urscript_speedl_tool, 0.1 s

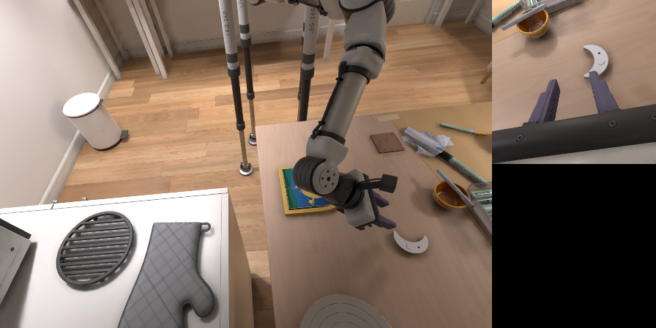R 261 533 259, 76 65 -5, -6 -1 -100, 43. Base. Camera 603, -7 78 62, 100 9 0

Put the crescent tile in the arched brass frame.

speedl(in_tool([0.052, 0.132, 0.136, -0.07, 0.02, 0.07]), a=5)
rq_move(156)
set_base([0.000, 0.000, 0.00])
